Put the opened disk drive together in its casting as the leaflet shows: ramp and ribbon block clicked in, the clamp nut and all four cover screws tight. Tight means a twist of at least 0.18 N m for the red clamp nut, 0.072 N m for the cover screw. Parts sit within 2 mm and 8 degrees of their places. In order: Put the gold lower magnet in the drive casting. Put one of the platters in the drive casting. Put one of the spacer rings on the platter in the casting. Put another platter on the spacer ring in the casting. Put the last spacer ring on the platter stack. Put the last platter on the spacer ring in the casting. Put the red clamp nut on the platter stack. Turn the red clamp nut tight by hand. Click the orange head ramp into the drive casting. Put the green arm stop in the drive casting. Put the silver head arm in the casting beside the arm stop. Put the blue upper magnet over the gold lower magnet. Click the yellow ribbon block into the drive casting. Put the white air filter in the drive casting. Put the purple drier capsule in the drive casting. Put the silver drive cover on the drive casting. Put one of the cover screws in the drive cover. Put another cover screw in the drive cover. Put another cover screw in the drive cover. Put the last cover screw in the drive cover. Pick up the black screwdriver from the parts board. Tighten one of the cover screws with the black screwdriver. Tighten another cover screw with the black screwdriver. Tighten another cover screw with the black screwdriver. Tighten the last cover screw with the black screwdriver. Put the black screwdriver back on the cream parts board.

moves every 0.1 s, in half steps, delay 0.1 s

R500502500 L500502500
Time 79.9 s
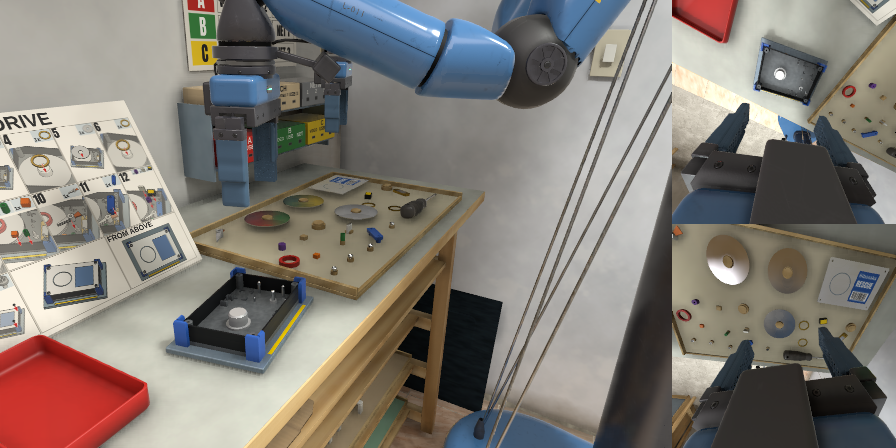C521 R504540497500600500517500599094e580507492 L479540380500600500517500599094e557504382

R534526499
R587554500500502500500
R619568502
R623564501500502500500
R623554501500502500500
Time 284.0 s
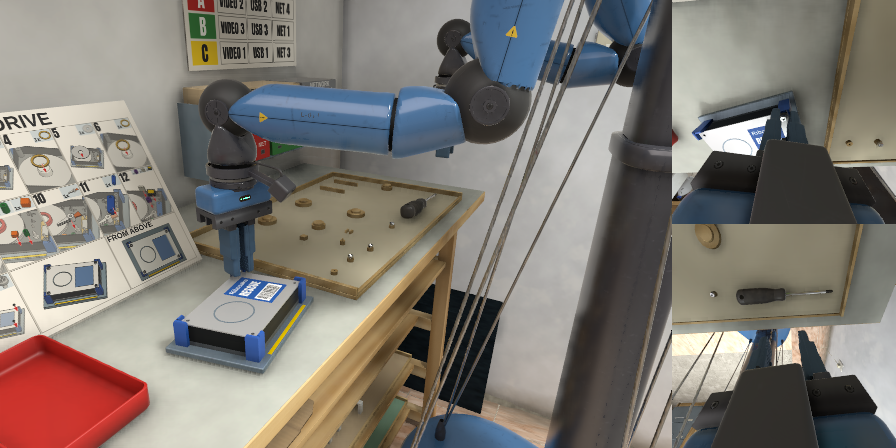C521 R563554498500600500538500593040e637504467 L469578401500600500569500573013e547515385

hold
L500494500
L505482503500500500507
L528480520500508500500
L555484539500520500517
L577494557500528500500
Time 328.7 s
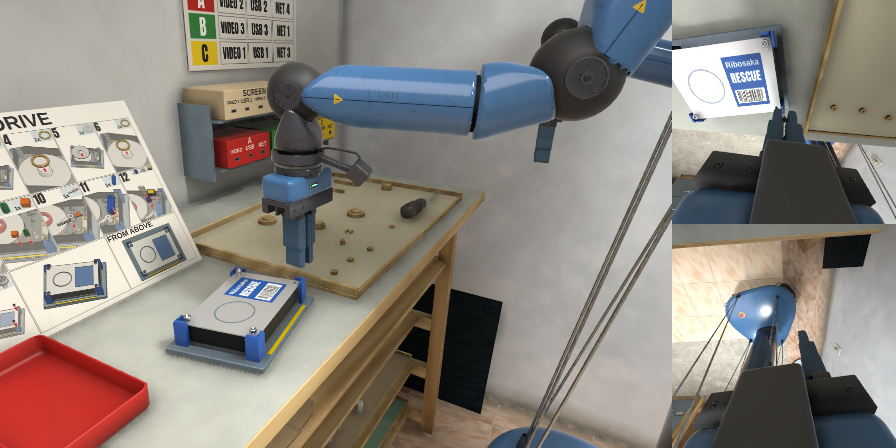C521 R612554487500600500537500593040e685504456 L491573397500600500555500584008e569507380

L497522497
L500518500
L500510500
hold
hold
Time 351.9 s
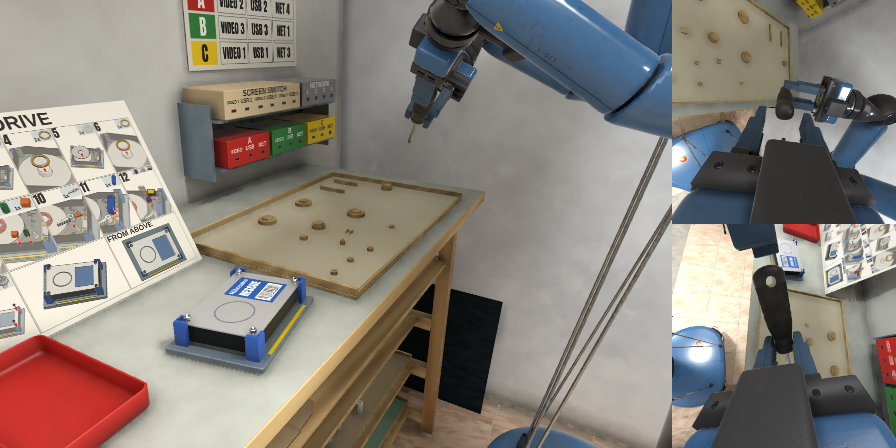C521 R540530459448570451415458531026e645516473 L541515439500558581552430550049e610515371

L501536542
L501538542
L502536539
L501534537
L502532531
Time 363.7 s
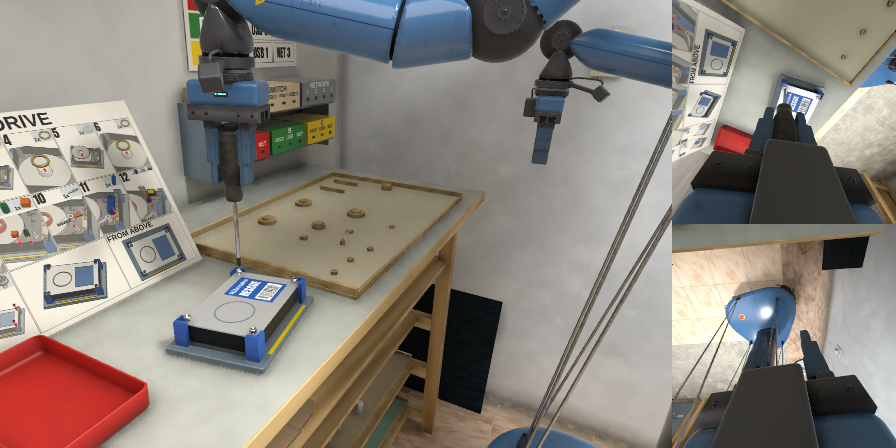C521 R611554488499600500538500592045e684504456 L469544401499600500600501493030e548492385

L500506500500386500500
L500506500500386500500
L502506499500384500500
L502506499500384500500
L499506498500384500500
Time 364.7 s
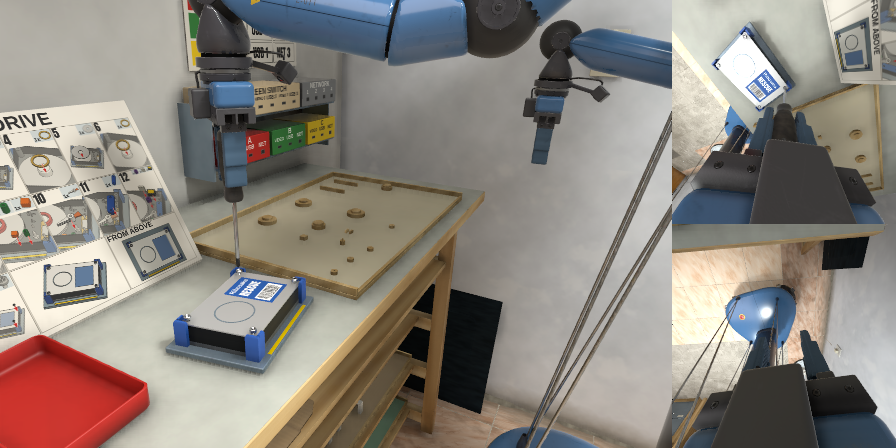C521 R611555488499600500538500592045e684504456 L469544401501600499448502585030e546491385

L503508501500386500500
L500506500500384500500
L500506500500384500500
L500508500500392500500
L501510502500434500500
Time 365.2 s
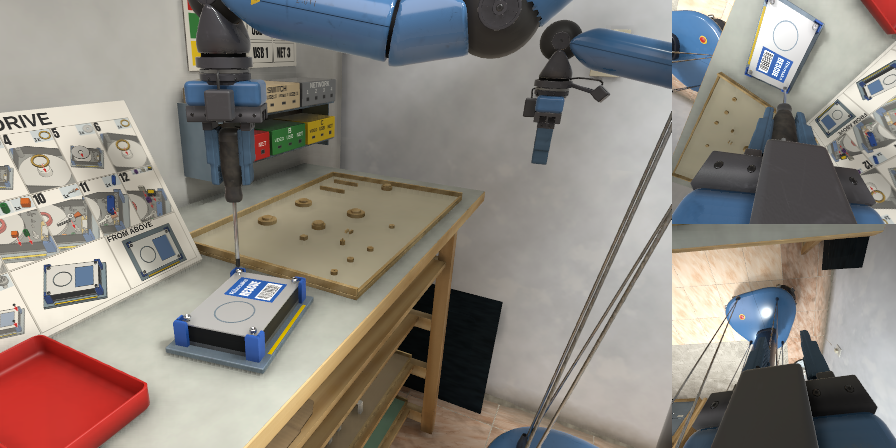C521 R611555488499600500538500592045e684504456 L469544401501600500400501493030e546491385

L500514500501478502500
L500516500
L502516499500508500500
L500514500500548500500
L500512500500592500500
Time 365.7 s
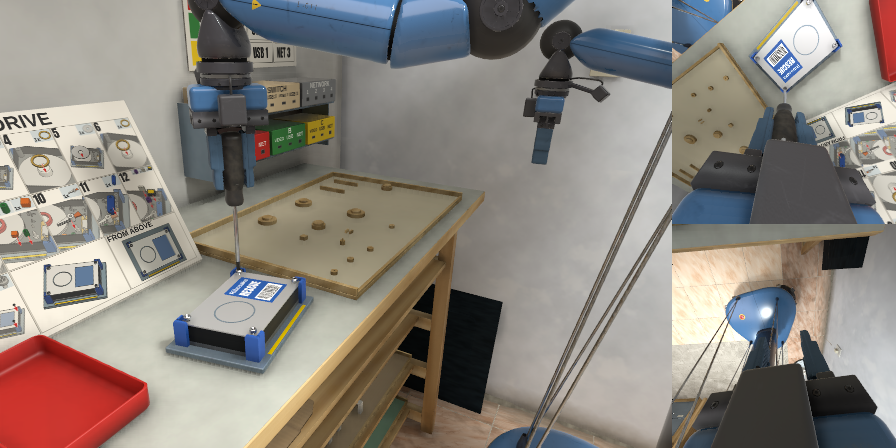C521 R611554488499600500538500592045e684504456 L469546401501600501406501466030e547491385

L498512501500612500500
L498510501500616500500
L498510501500616500500
L500510500500616500500
L500510500501616502500
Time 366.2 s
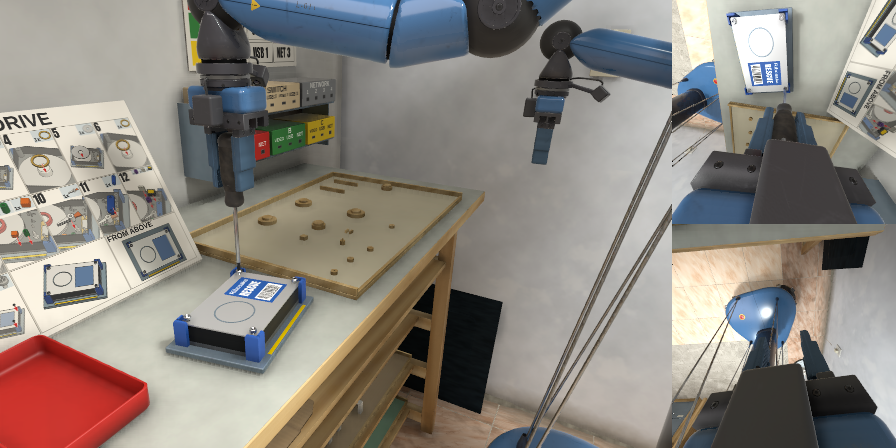C521 R611555488499600500538500592045e684504456 L469546401501600499420502560030e546491385

L500510500501616502500
L498510501500614500500
L498510501500616500500
L498510501502616499500
L498510501502614499500
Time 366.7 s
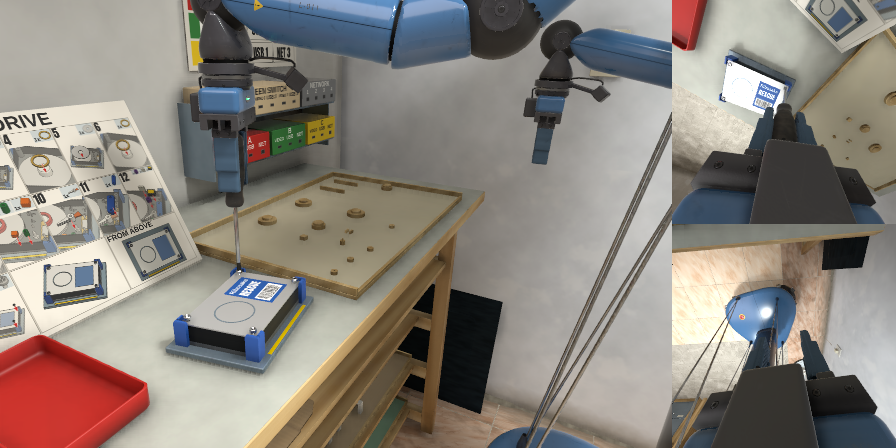C521 R611555488499600500538500592045e684504456 L469546401500600498517502599030e547491385

L499510503500614500500
L501510502500616500500
L501510502502616499500
L500510500502616499500
L500510500502616499500
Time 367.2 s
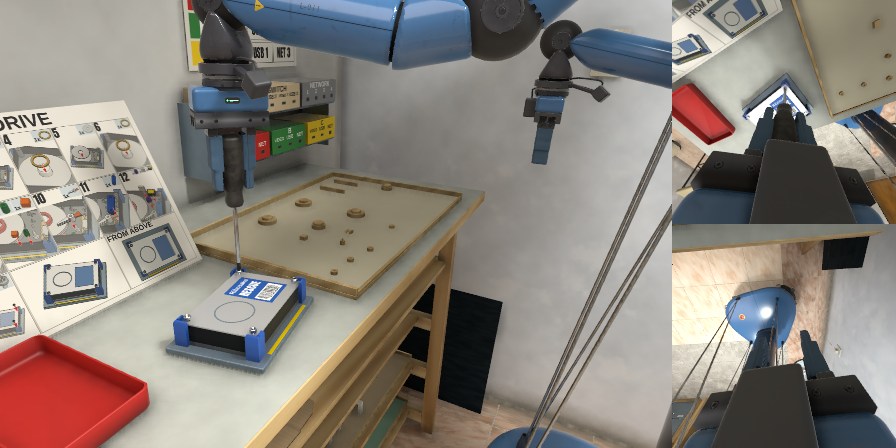C521 R611555488499600500538500592045e684504456 L469546401499600499595501530030e547492385

L501510502502616499500
L503510501500614500500
L503510501500614500500
L500510500500616500500
L500510500502608499500
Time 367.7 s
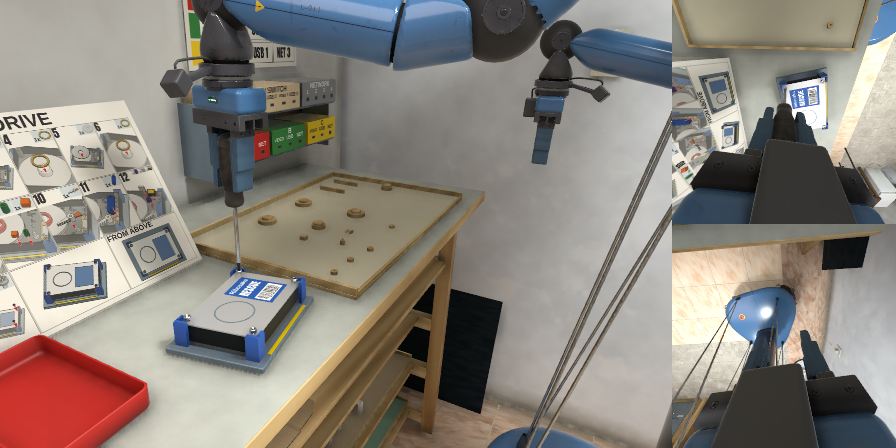C521 R611555488499600500539500592045e684504456 L469546402499600500571501429030e548492385

L500510500502566499500
L500510500500522500500
L500510500500504500500
hold
hold
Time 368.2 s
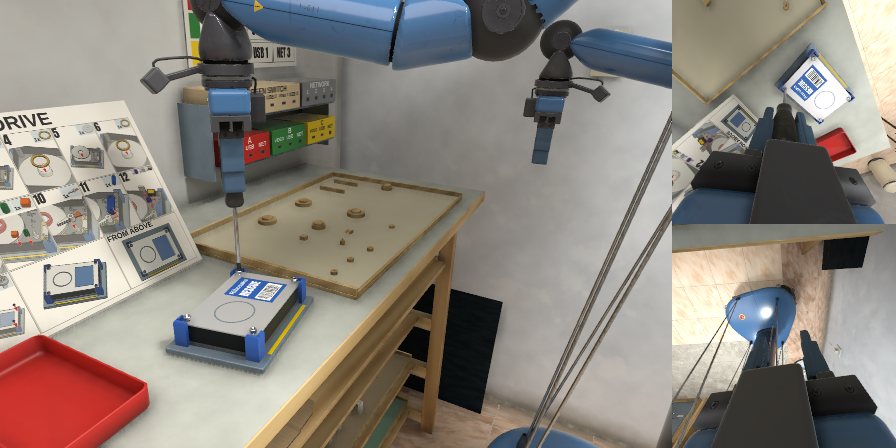C521 R611555488499600500539500592045e684504456 L469546402500600501526501403030e547492385

hold
L500504500
L500500500500490500500
L500498500500450500500
L500500500500408500500
L500504500500388500500
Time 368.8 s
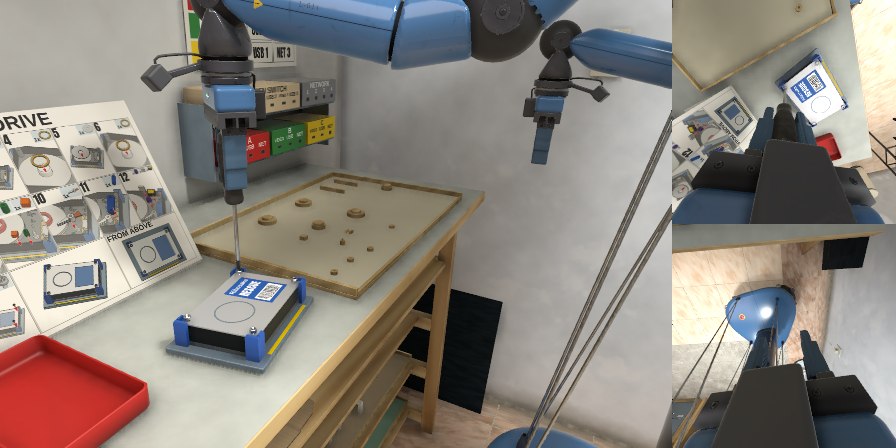C521 R611555488499600500538500592045e684504456 L469545401499600501550501413030e547492385

L500506500500386500500
L500506500500386500500
L500508500500384500500
L500508500500384500500
L502506499500384500500
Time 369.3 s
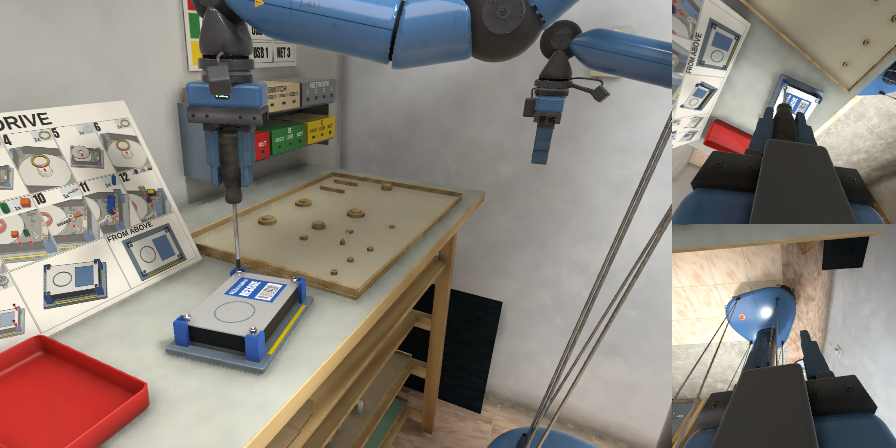C521 R611555488499600500538500592045e684504456 L469545401499600500600501504030e548492385

L502506499500386500500
L500508500500386500500
L500506500500384500500
L500506500500384500500
L499506498500386500500
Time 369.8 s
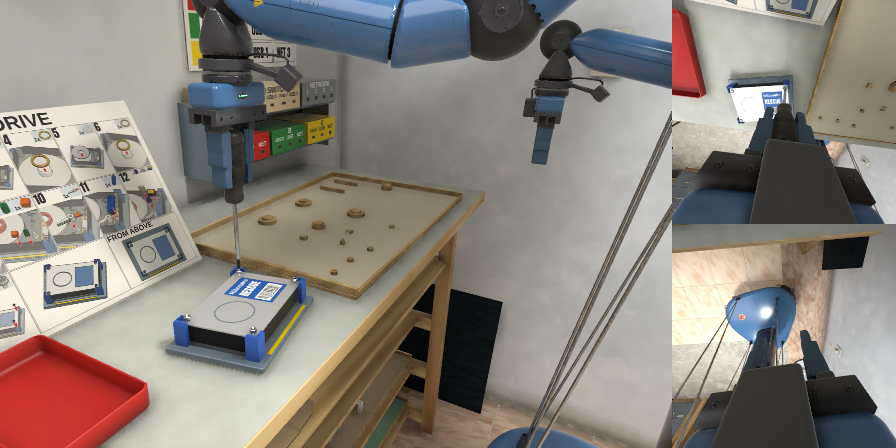C521 R611555488499600500538500592045e684504456 L469545401500600499542501591030e547491385

L499506498500386500500
L502506499500384500500
L502508499500384500500
L502508499500384500500
L500506500501386502500
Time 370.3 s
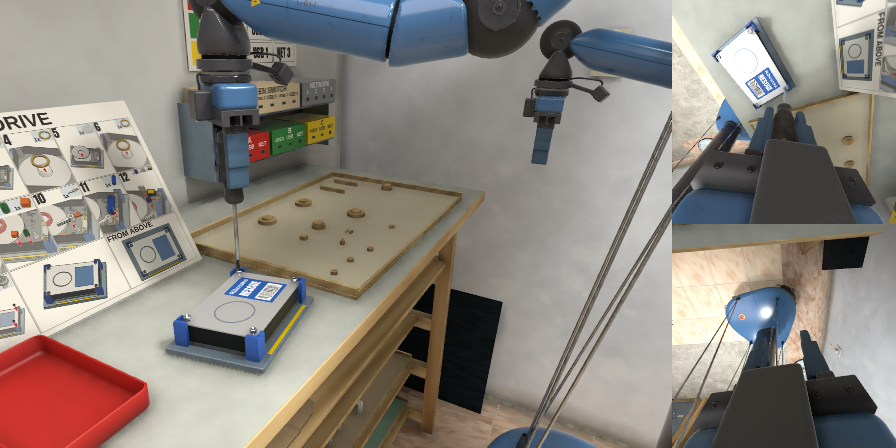C521 R611555488499600500538500592045e684504456 L469545401501600499439502579030e547491385

L501506502501386502500
L501508502500384500500
L502506499500384500500
L500506500500394500500
L500512500500434500500
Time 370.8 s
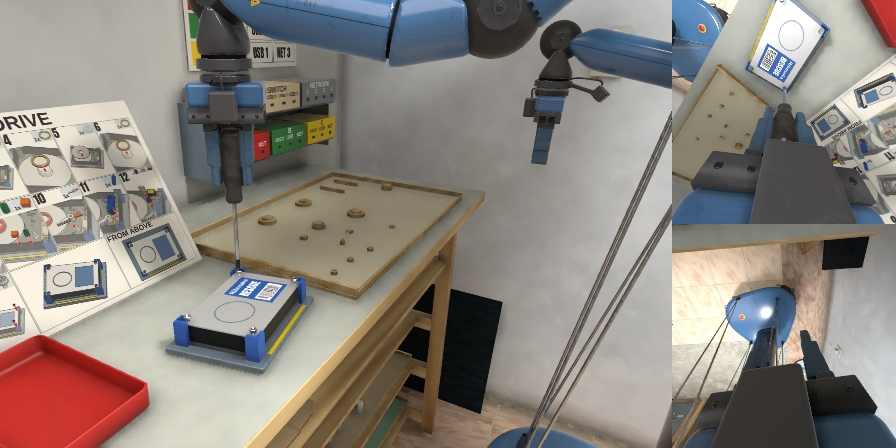C521 R611555488499600500538500592045e684504456 L469545401501600500402501483030e547491385

L500514500500476500500
L502516499
L500516500500508500500
L500512500500550500500
L500512500501592502500
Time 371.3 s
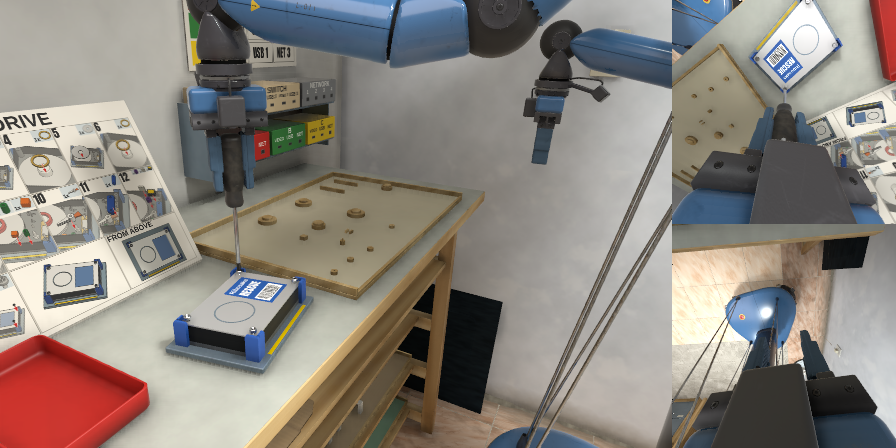C521 R611554488499600500538500592045e684504456 L469546401501600500404502470030e546491385

L500512500500612500500
L498512501500616500500
L498512501500616500500
L500512500500616500500
L500512500500618500500
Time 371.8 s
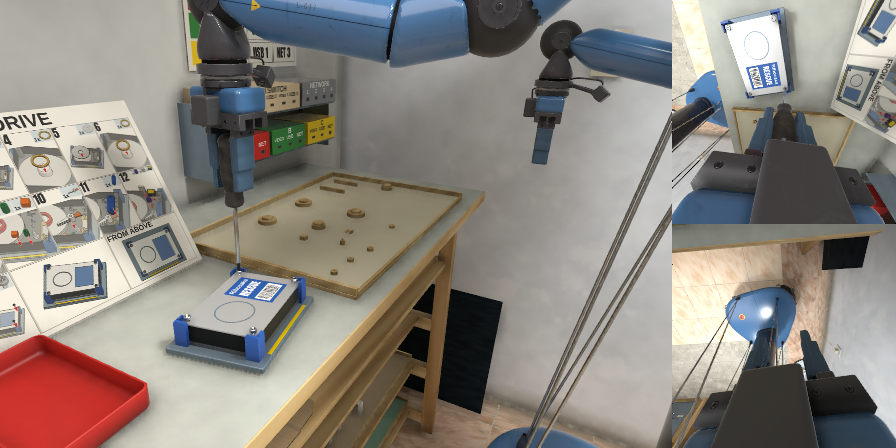C521 R611555488499600500538500592045e684504456 L469546401501600499427502568030e546491385

L500512500500618500500
L498512501502616499500
L498512501502616499500
L500512500500616500500
L501512502501616502500
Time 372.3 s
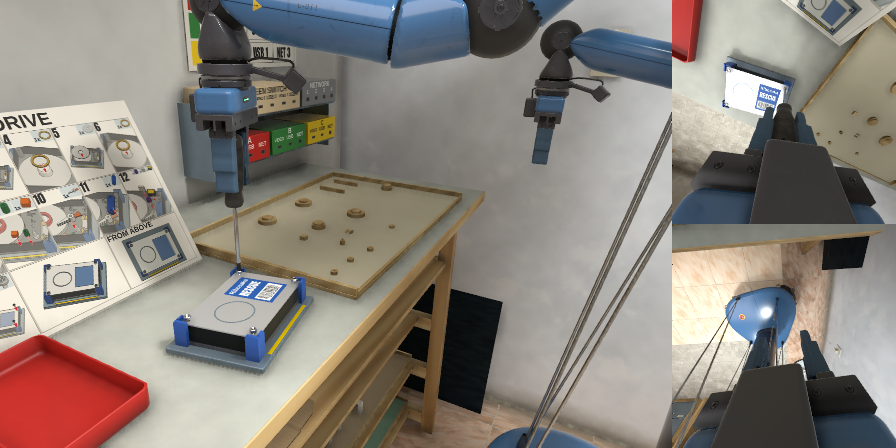C521 R611555488499600500538500592045e684504456 L469546401500600499527501596030e547491385

L501512502500618500500
L498512501500616500500
L500512500502616499500
L500512500502616499500
L501512502500616500500
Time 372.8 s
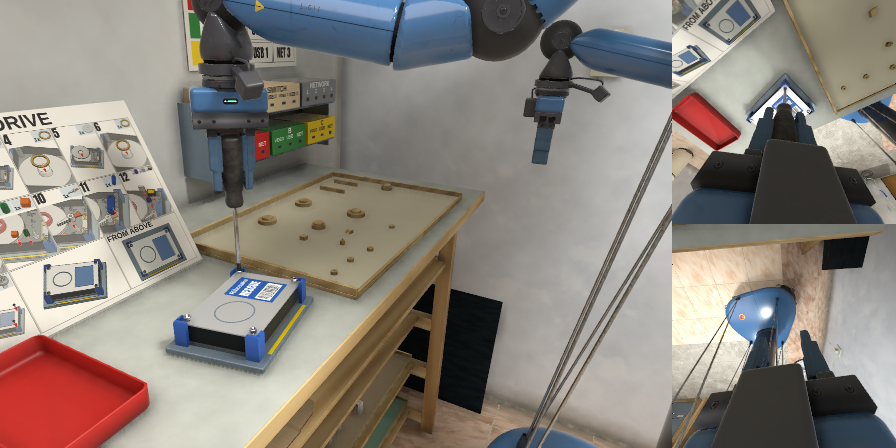C521 R611555488499600500538500592045e684504456 L469546401499600500598501520030e547492385

L501512502500618500500
L501512502500618500500
L500512500502616499500
L502512499502616499500
L502512499500608500500
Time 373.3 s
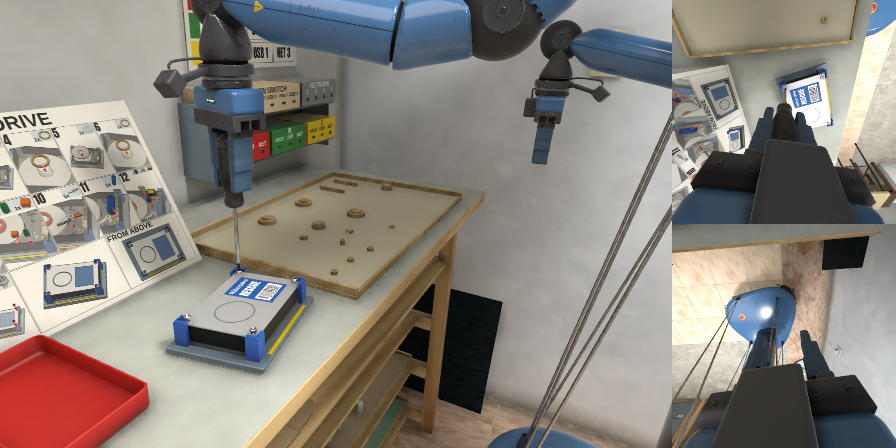C521 R611555488499600500538500592045e684504456 L469546401499600501563501422030e547492385

L501512502500568500500
L500512500500526500500
hold
hold
L500506500
L500500500500492500500
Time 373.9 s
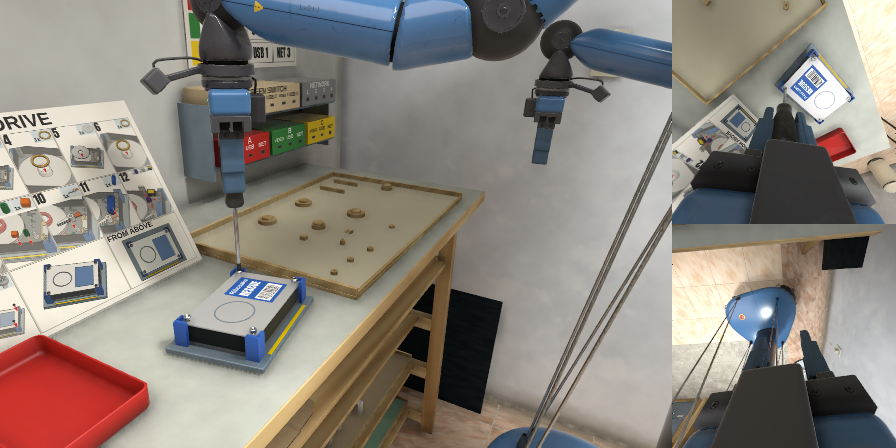C521 R611555488499600500538500592045e684504456 L469546402500600501526501403030e547492385

L500500500500452500500
L500502500500408500500
L502504499500388500500
L500504500500386500500
L500506500500386500500
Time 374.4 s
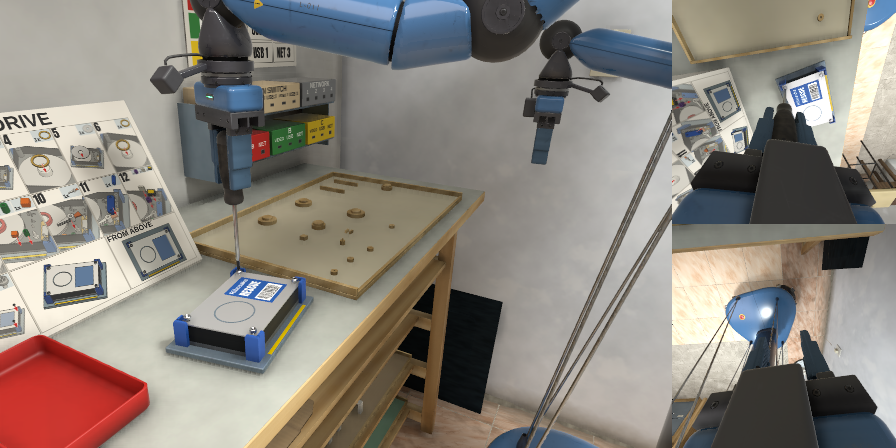C521 R611555488499600500538500592045e684504456 L469545401499600501575501433030e548492385

L500508500500384500500
L500508500500384500500
L500508500500384500500
L500506500500384500500
L502506499500384500500
